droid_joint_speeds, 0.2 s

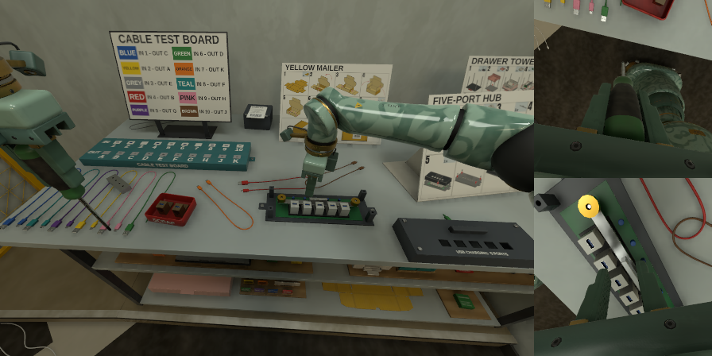R joints 105 20 -99 79 -115 100 -45, 563 -96 83, 0 0 -100, 95 -30 0, 30. L joints 146 69 -110 120 162 -128 96, 382 322 264, 0 0 -100, -2 -100 0, 29. Torso joints 276. Base. Camera 175 4 466, 74 4 -68, 5 -100 0

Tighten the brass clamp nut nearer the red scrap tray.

[0.11, -0.25, -0.19, -0.17, 0.24, -0.17, -2.05, 0.72, 0.00, 0.00, 0.00, 0.00, 0.00, 0.00, 0.00, 0.83, 0.000, 0.000, 0.000, 0.00]
